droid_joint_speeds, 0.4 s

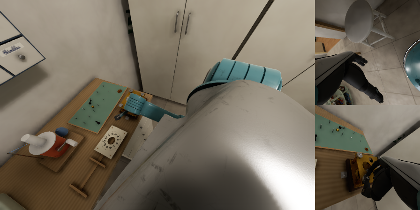R joints 1 12 -16 127 -19 -95 48, 398 -248 831, 0 0 -100, 83 -56 0, 8, tips 13 31 107, 19 61 108, 6 45 63. L joints -17 37 -34 102 7 -83 80, 103 306 611, -63 -10 -77, -52 -68 51, 96, tips 15 12 123, 21 -106 124, 4 -106 125. Torso joints 319. Base. Camera 103 -59 1362, 31 -46 -83, -83 -56 0

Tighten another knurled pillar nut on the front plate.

[0.08, -0.01, -0.08, -0.06, -0.09, -0.16, 0.22, 1.00, 0.003, 0.000, -0.002, 0.000, 0.000, 0.000, 0.000, 0.000, 0.000, 0.00, 0.00, 0.00, 0.00, 0.00, 0.00, 0.00, 0.00, 0.000, 0.000, 0.000, 0.000, 0.000, 0.000, 0.000, 0.000, 0.000, -0.001, 0.000, 0.000, 0.000]
